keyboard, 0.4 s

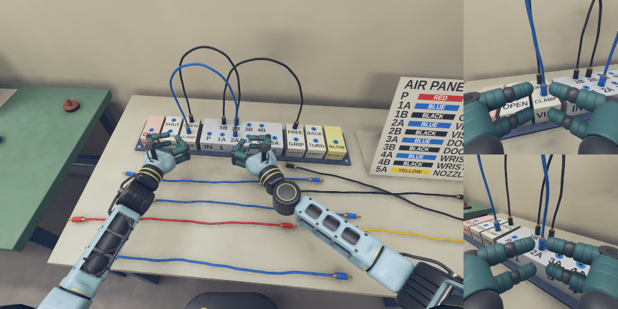R 38 532 433, -42 9 90, 90 -6 43, 10, tips 19 -14 108, 19 13 108, -19 14 107, -19 -13 108. L -170 531 445, 28 9 96, 96 4 -28, 16, tips 19 16 109, 19 -16 109, -19 -16 109, -19 16 109. Base. Head 0 54. Camera 644, 0 81 58, 100 0 0

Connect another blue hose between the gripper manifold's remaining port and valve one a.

R> d14 f1 s5 k2 q13 l3 z3 thumb 0 0 2 index 0 1 1 middle 0 1 1 ring 0 0 1 L> a6 f1 s6 k7 q8 j12 x1
